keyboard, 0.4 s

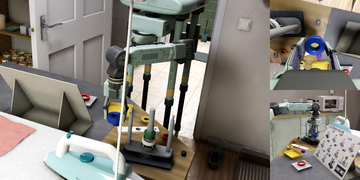R -28 634 1078, 1 100 0, -98 1 22, 57. Camera 760, 3 43 90, 100 -8 0

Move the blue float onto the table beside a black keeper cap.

> a9 f83 w6 x6
